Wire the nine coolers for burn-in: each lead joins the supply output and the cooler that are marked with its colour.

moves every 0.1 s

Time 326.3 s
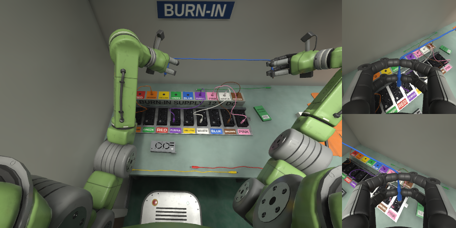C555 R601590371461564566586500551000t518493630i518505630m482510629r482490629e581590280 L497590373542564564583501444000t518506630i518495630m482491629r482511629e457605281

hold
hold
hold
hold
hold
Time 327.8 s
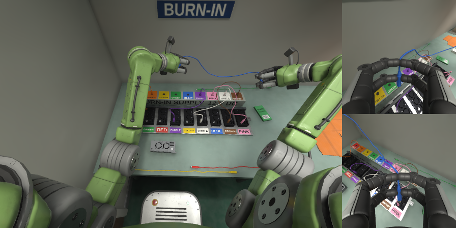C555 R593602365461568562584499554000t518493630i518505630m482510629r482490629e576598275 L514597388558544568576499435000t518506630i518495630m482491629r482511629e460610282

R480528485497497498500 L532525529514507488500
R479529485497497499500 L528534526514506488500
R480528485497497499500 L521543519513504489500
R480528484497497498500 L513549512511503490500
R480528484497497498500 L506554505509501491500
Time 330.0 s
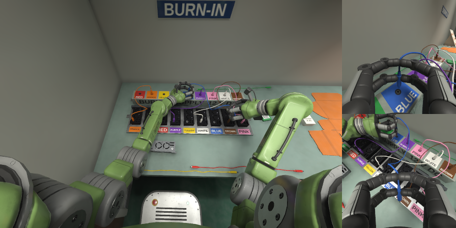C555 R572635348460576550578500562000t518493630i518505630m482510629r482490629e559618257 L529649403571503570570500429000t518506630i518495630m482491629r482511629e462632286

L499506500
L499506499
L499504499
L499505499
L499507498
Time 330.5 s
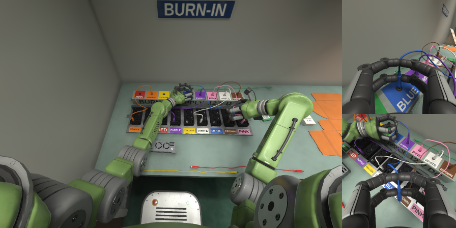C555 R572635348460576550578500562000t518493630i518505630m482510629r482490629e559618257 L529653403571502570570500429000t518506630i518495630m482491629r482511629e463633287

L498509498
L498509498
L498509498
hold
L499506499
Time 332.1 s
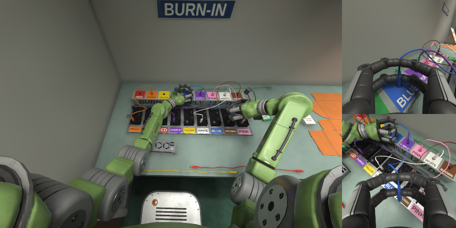C555 R572635349460576550578500562000t518493630i518505630m482510629r482490629e559618258 L529655403571503570570500429000t518507630i518495631m482491629r482511629e463633287

Lt500510500i500489499m500492501r500506501
Lt501511501i500486500m500490502r500508502
Lt501511502i500485502m500490502r500509502
Lt500505501i500493501m500495501r500505501
Lt500501500i500499500m500499500r500501500
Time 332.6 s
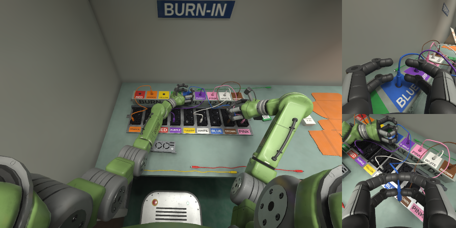C555 R572635348460576550578500562000t518493630i518505630m482510629r482490629e559618257 L529655403571503570570500429023t518519631i518480630m482481631r482519631e463633287

L498498498t500499500i500501500
L494495494
L489490490
L486481490499500501500
L485473493499500502500
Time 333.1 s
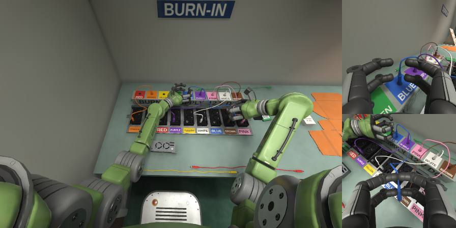C555 R572635348460576550578500562000t518493630i518505630m482510629r482490629e559618257 L524649399571504570570500429021t519518631i518481630m482481630r482519631e460634282

L486467497498500502500
L488464499497500503500
L490462499496500504500
R499500500501500500500 L490462499495500504500
R497501499504500503500 L491462498495500505500
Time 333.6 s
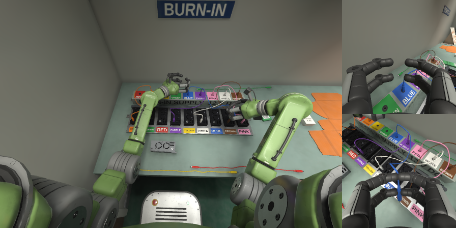C555 R572635349459575551578500562000t518493630i518505630m482510629r482490629e559618257 L518630399570514570570500429021t519518631i518481630m482481630r482519631e458629280

R495503499509501506500 L491461497495500505500
R492505500515502511500 L491462497494500505500
R489507501520502515500 L492462497494500506500
R488508501522502516500 L491462495494500506500
R488509501522502516500 L489464492493499506500
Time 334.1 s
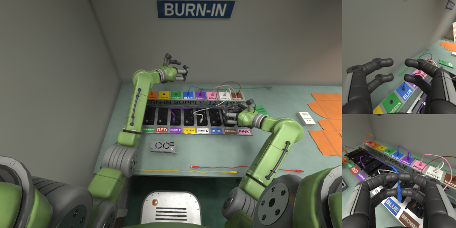C555 R567638350448549570580499560000t518493630i518505630m482510629r482490629e553627248 L514612398568528568571500429021t519518631i518481630m482481630r482519631e457618283

R488510500522503516500 L486469487491496508500
R489512500522505516500 L484475481489493509500
R491520499520510513500 L482483476489491509500
R494528500517516510500 L481490474489490509500
R495527504510517505500 L485495478491491507500
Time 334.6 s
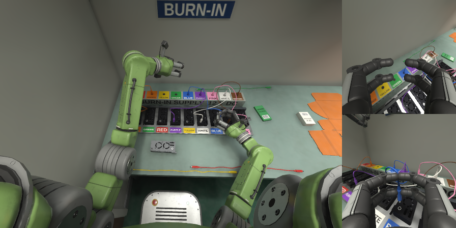C555 R562648352456503590590500544000t518493630i518505630m482510629r482490629e544635236 L504601386551552569581500441021t519518631i518481630m482481630r482519631e458609280

R495522507503514502500 L490497485494494505500
R496514507500509500500 L494499491496497503500e501499499
R497508504500505500500e499502496 L497500495e501502502
R498503502500503500500e500498497 L499499497499499501500e501501502
hold
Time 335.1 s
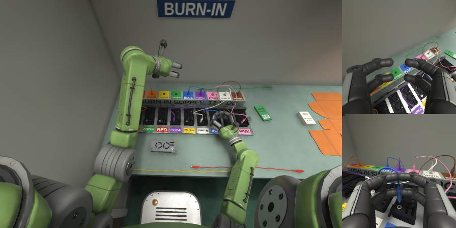C555 R561653355468502595595500532000t518493630i518505630m482510629r482490629e542636231 L501600383545557569584500445021t519518631i518481630m482481630r482519631e458608278

hold
hold
hold
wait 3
R500500499
hold
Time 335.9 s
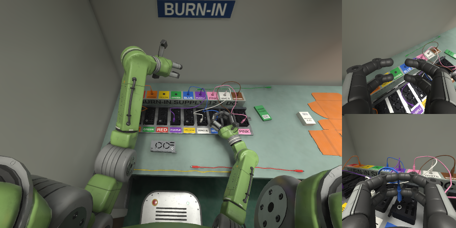C555 R561653355468502595595500532000t518493630i518505630m482510629r482490629e542636231 L501600383545557569584500445021t519518631i518481630m482481630r482519631e458608278

R500499500
R500499500
hold
R500500499
R499504500
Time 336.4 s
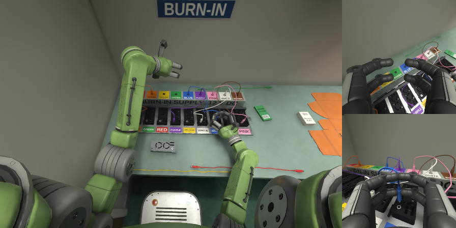C555 R561653355468502595595500532000t518493630i518505630m482510629r482490629e542636231 L501600383545557569584500445021t519518631i518481630m482481630r482519631e458608278

R498508500
R498508500
R499507499
R500505499
R500504499
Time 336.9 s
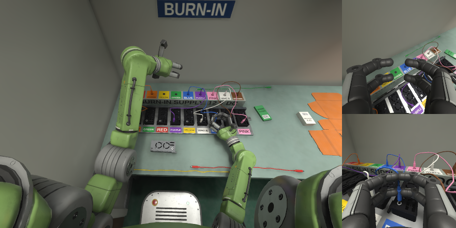C555 R561657355468502595595500532000t518493630i518505630m482510629r482490629e543637232 L501600383545557569584500445021t519518631i518481630m482481630r482519631e458608278

R500505499
R499507499
R499507499
R500507499
R500507499
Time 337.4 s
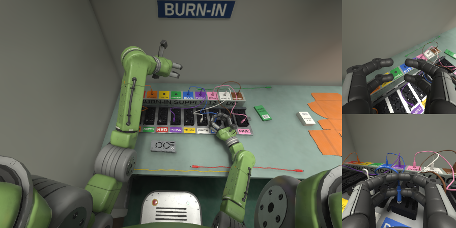C555 R561659356468502595595500532000t518493630i518505630m482510629r482490629e543637233 L501600383545557569584500445021t519518631i518481630m482481630r482519631e459608279

hold
hold
hold
R499507498
R499509498
R499511498
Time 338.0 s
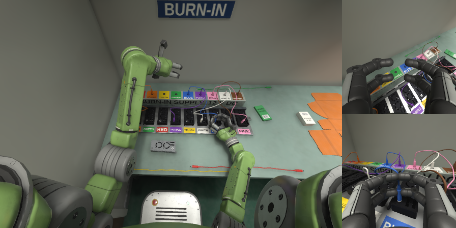C555 R561660355468502595595500532000t518493630i518505630m482510629r482490629e543638233 L501600383545557569584500445021t519518631i518481630m482481630r482519631e459608279

R500510499
R500510499
R499512498
hold
hold
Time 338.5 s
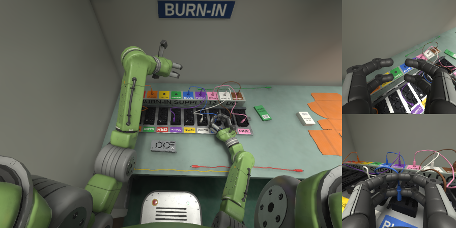C555 R562660356468501595595500532000t518493630i518505630m482510629r482490629e544638233 L501600383545557569584500445021t519518631i518481630m482481630r482519631e459608279

R500506499 L496501501
R501500499t500517487i500474478r500526481 L491501499499500500500
R501499500t500511491i500482485m500482487r500519487 L484500497
R501498498500499500500t500499498i500499496m500496497r500505497e500499501 L479499496499500501500e493503499
R504492490500494499500t500490501i500512500m500507501r500494501 L477499494499500501500e493504500
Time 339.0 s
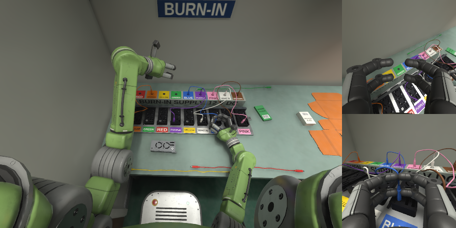C555 R562659354466503594594500534000t518491629i518506629m482510629r482489630e543637232 L493600381545558568584500445021t519518631i518481630m482481630r482519631e456609277

R507485482498488498500t500489501i500514500m500509501r500492501 L476498494499500501500e492504501
R506478485494483495500t500490502i500514502m500510502r500491501e501495507 L476499493499500501500e492501499
R502475493489481492500t500496501i500506502m500505502r500495501e516496523 L476499494499500501500
R500469501486480491500m500501500 L477500494498500501500
R499465505484482490500t500501500i500499500m500499500e516493519 L477500495e492501501
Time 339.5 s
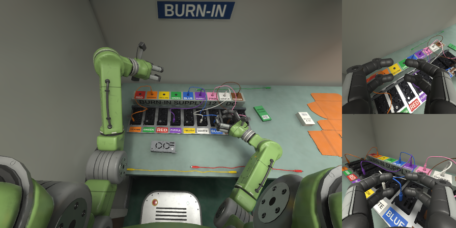C555 R562647350441523577579499561022t518481631i518519631m482519631r482481631e548635241 L480601379544561566583500445021t519518631i518481630m482481630r482519631e451610276

R497458512484490490500r500501500 L476500495499500501500e492505503
R494450519486497491500e513489517 L476499494499500501500e492503502
R491448523488503492500 L476499494
R491449524489506492500 L476500494499500501500
R492448524490507493500 L476499494498500501500
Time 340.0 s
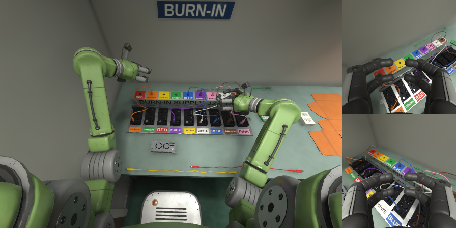C555 R559622361447550569580501560020t518482631i518518630m482518631r482482631e558627256 L467601376543563565583501445021t519518631i518481630m482481630r482519631e447611276

R492450524491508493500 L476500494
R492450525491508493500 L476500495499500501500
R492454523491507493500e503481523 L478500495499500501500e493500502
R495470514495505495500 L487499496e495501503
hold
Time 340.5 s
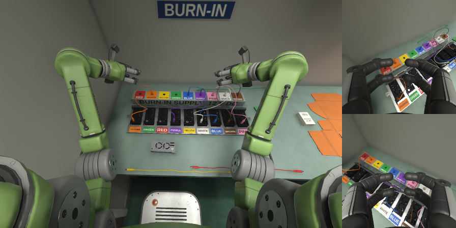C555 R556602371461564566586500551020t518482631i518518630m482518631r482482631e561611274 L457601374542564564583500445021t519518631i518481630m482481630r482519631e444610275

hold
hold
hold
hold
L499500500
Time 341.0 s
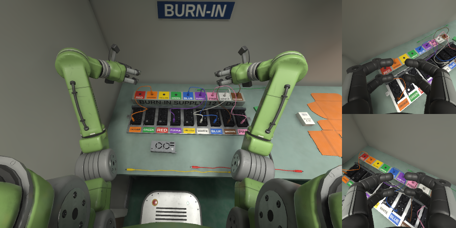C555 R556602372461564566586500551020t518482631i518518630m482518631r482482631e561611275 L457601374542564564583500445021t519518631i518481630m482481630r482519631e443611276

hold
L500500499
hold
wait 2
B501498500
B505492500
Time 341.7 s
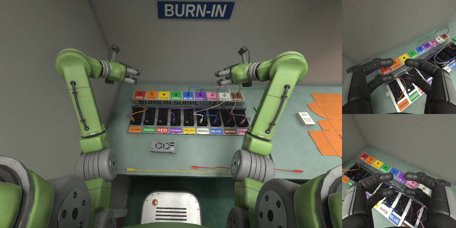C555 R556602372461564566586499551020t518482631i518518630m482518631r482482631e561611275 L457602374542564564583500445021t519518631i518481630m482481630r482519631e444611276

B511484500
B517475500
B522467500
B526460500
R503501500 B530454500
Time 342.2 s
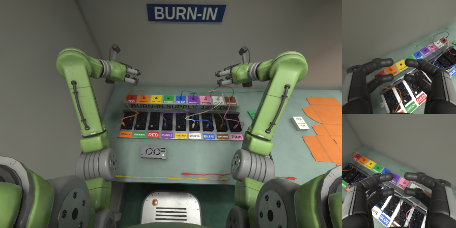C555 R557602372461564566586499551020t518482631i518518630m482518631r482482631e562611275 L458602374542564564583500445021t519518631i518481630m482481630r482519631e444611276

B533450500
B535447500
B536445500
B536444500
B536445499
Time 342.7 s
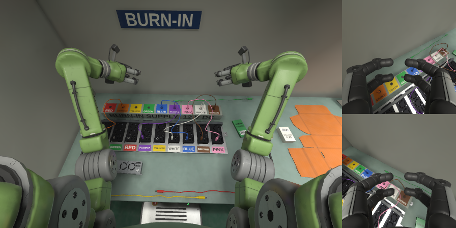C555 R556602372461564566586499551020t518482631i518518630m482518631r482482631e561611274 L457602374542564564583500445021t519518631i518481630m482481630r482519631e444611276

B535448499
B533451500
B529456500
R497498498500500500500 B525462500
B520470500
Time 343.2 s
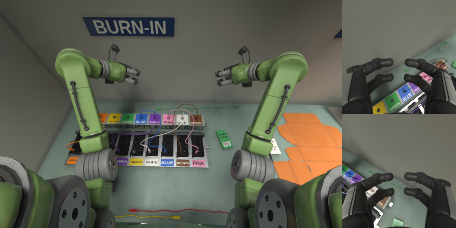C555 R556602371461564566586500551020t518482631i518518630m482518631r482482631e559611273 L457602373542564564583500445021t519518631i518481630m482481630r482519631e442611275

B515477500
B509485500
hold
hold
hold
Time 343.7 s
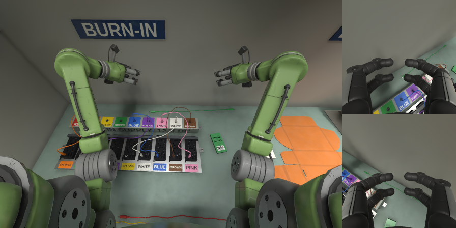C555 R555602371461564566586500551020t518482631i518518630m482518631r482482631e559611273 L457602373542564564583500445021t519518631i518481630m482481630r482519631e442611275

hold
hold
hold
hold
R500499498
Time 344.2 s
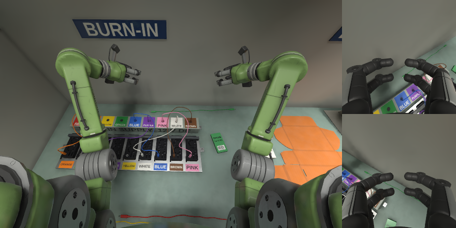C555 R556602372461564566586500551020t518482631i518518630m482518631r482482631e560611274 L457602374542564564583500445021t519518631i518481630m482481630r482519631e443611275

hold
hold
R502502499501495497500t500502500i500498500m500498500r500502500
R505505500502489494500t500505500i500495500m500495500r500505500
R509509501502482491500m500495500
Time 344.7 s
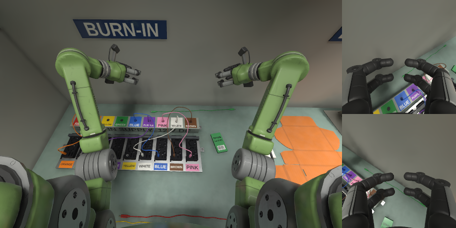C555 R557603372459565564582495557017t518484631i518517630m482517631r482484631e562611276 L457602374542564564583500445021t519518631i518481630m482481630r482519631e444611276

R511512501503477489500t500504500i500495500m500495500r500505500
R512513501504475487500t500503500i500496500m500496500r500504500
R512513500504475487500t500501498i500496498m500496498r500504498
R512512500504475487500t500506495i500489493m500488493r500512493
R512513499504475486500t500500499i500498499m500498499r500502499
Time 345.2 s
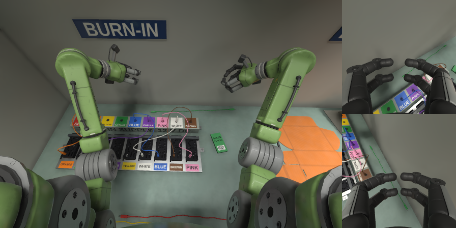C555 R563611372449572547544475586004t518489629i518509628m482509629r482492629e568606283 L457602374542564564583500445021t519518631i518481630m482481630r482519631e443611275

R512513499504475486500t500504498i500493497m500493497r500507497
R512513500504475487500t500498503i500505504m500504503r500496503
R513513500504474487500
R514514500504475486500i500505503
R514514499504475486500
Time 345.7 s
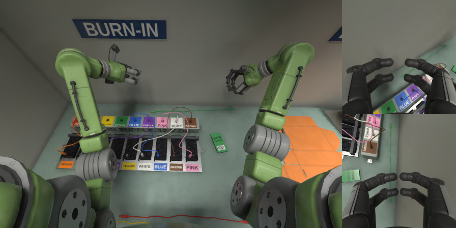C555 R571619372451582528491464593004t518489630i518510630m482510630r482491630e572601291 L457602374542564564583500445021t519518631i518481630m482481630r482519631e443611275

R514513499504475486500
R514513499504475486500
R514513499503475486500
R515513500504475486500
R515514500504475487500
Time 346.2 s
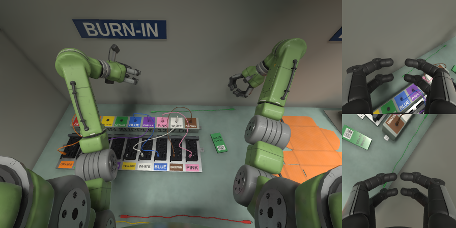C555 R579627372463592513440466573005t518489630i518510630m482510630r482490630e574598298 L457602374542564564583500445021t519518631i518481630m482481630r482519631e443611275

R515514500504475486500
R516513500504475486500
R516512500504475486500
R516513500504475486500
R517514501504474486500
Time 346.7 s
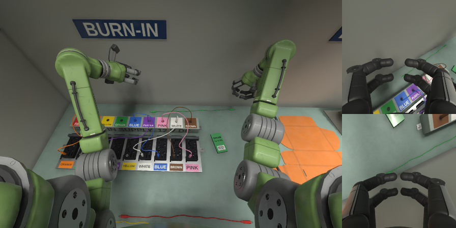C555 R589635372483598506407482533005t518489630i518510630m482510630r482490630e573602301 L457602374542564564583500445021t519518631i518481630m482481630r482519631e443611275

R516518501504475487500
R514532501504478488500
R511547501503482490500
R506556500502490494500
R502558499501496498500
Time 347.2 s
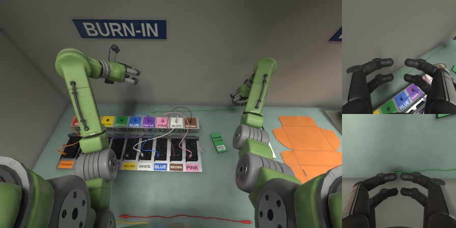C555 R596656373499600508400500498005t518489630i518510630m482510630r482490630e571619300 L457602374542564564583500445021t519518631i518481630m482481630r482519631e443611275

R500548498
R500533499
R500520499
R499511499
R499505498
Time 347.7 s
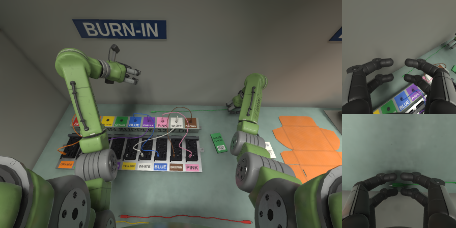C555 R597673373500600508400500496005t518489630i518510630m482510630r482490630e570624297 L457602374542564564583500445021t519518631i518481630m482481630r482519631e443611275

Re498491497
hold
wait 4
R500498499
hold
hold
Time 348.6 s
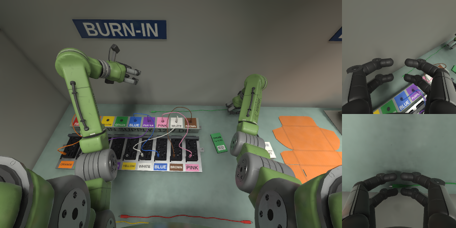C555 R597673373500600509400500497005t518489630i518510630m482510630r482490630e570624297 L457602374542564564583500445021t519518631i518481630m482481630r482519631e443611275

hold
R500501504
R500503508500501500500
R500504509
R500504509
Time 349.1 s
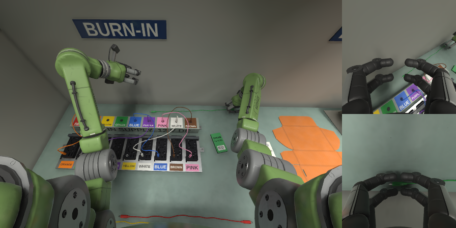C555 R597675377500600508400500497005t518489630i518510630m482510630r482490630e570621299 L457602374542564564583500445021t519518631i518481630m482481630r482519631e443611275

R500504509501500499500
R500504508501501499500
R500506505
R500509501
R500508499
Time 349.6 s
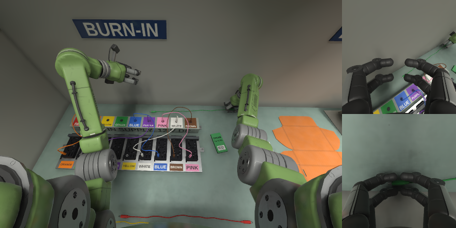C555 R597679380500600509400500498005t518489630i518510630m482510630r482490630e571619302 L457602374542564564583500445021t519518631i518481630m482481630r482519631e443611275

R499505497
R499502489
R500500482
R500500478
R500501477
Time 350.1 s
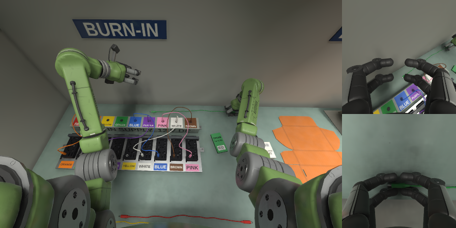C555 R597680374500600509400501498005t518490630i518510630m482510630r482490630e570624296 L457602374542564564583500445021t519518631i518481630m482481630r482519631e443611275

R500500477
R500499479
R500494487t501500501
R500489496500503500500t501497500i500503500m500503500r500497500
R497489499499518501500t500493500i500508500m500508500r500492500
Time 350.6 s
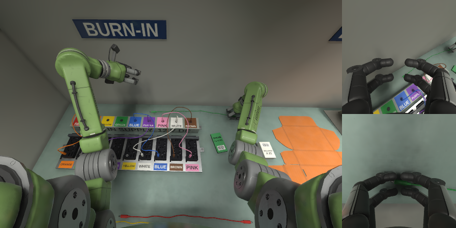C555 R597677367501600509400500504008t519488631i518512630m482511630r482489630e568629290 L457602374542564564583500445021t519518631i518481630m482481630r482519631e443611275

R493492498498534502500
R491493497498541502500
R492493498498542502500
R493495500498542502500
R494498501498543502500
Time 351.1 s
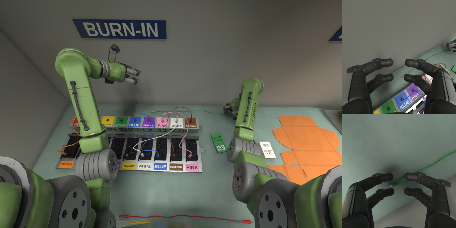C555 R594674366502600505426499567020t518482631i518518630m482518630r482482630e567628292 L457602374542564564583500445021t519518631i518481630m482481630r482519631e443611275

R494501501498543502500
R495502501499542502500
R497502501499536502500
R498501501499529502500
R499501501500520501500
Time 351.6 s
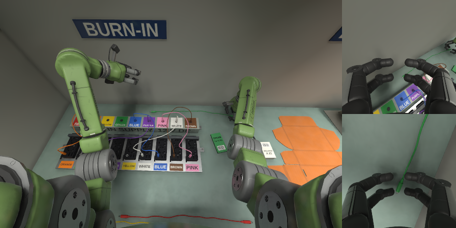C555 R591676367500600500491500600020t518482631i518518630m482518630r482482630e567625294 L457602374542564564583500445021t519518631i518481630m482481630r482519631e443611275

R499500500500511500500
R499499499500505500500
R500499499
hold
R500499499500500500500
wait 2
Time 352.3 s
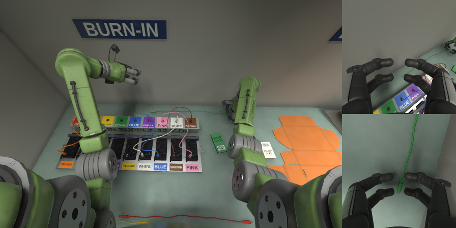C555 R591676367500600500498500600020t518482631i518518630m482518630r482482630e567624295 L457602374542564564583500445021t519518631i518481630m482481630r482519631e443611275

R498500501500503500500t500499500i500501500m500501500r500499500
R496501503500506500500
R496501503500507500500
R496502503500506500500
R498505501500504500500
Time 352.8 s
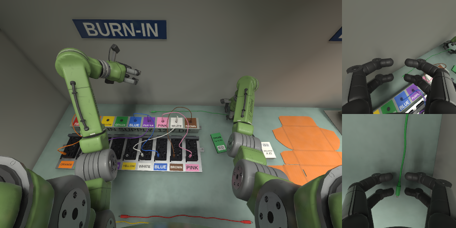C555 R590677369500600500508500600022t518481631i518519630m482519631r482481630e566623296 L457602374542564564583500445021t519518631i518481630m482481630r482519631e443611275

R499508499
R499508499
R500507499
hold
hold
hold
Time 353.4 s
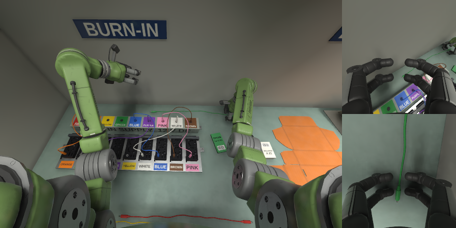C555 R590680369500600500509500600022t518481630i518519630m482519630r482481630e566624296 L457602374542564564583500445021t519518631i518481630m482481630r482519631e443611275

Rt500503501i500498501m500498501r500502501
Rt500505500i500496500m500496500r500504500
Rm500495500r500505500
Rt500503500i500495500m500495500r500505500
Rt500502500i500496500m500495500r500505500
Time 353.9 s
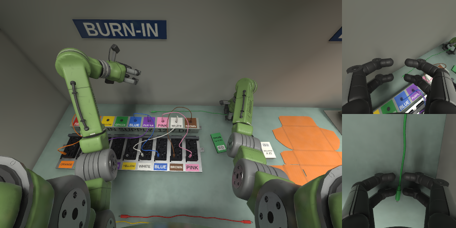C555 R590680369500600500509500600012t518487630i518514630m482514630r482486630e566624296 L457602374542564564583500445021t519518631i518481630m482481630r482519631e443611275

Rt500502501i500496501m500496501r500504501
Rt500503500i500496500m500495500r500505500
Rt500503500i500496500m500501500r500499500
R499502499t500504500i500495500
Rt500504500i500495500m500501500r500499500
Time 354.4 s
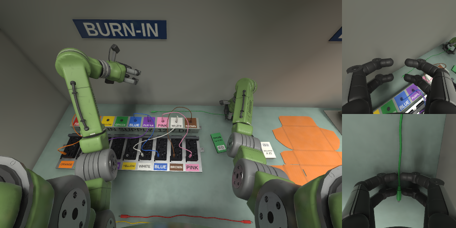C555 R590680370501600500509500600002t518491630i518509630m482513630r482487630e566624296 L457602374542564564583500445021t519518631i518481630m482481630r482519631e443611276

Ri500496500
Rt500504500i500495500
Rt500504500
Ri500495500
Rt500503497i500493496m500493497r500507497
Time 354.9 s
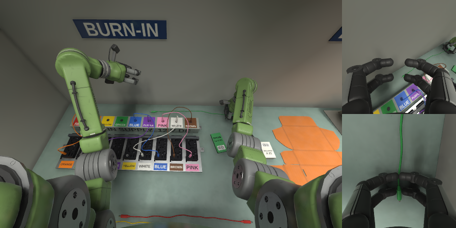C555 R590680370500600500509500600000t518493631i518507631m482513631r482487631e566624296 L457602374542564564583500445021t519518631i518481630m482481630r482519631e443611276

Rt500510492i500482488m500482489r500518489
Rt500517486i500474478m500474481r500526481
Rt500518486i500473477m500474480r500526480
hold
R500496498
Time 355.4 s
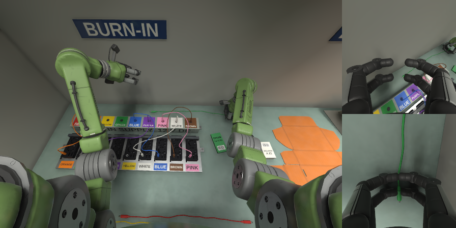C555 R590680369500600500509500600000t518494629i518506630m482510629r482490629e566624296 L457602374542564564583500445021t519518631i518481630m482481630r482519631e443611275

R500491498
R500485499
R499483498e501500502
R499487499
R499494499
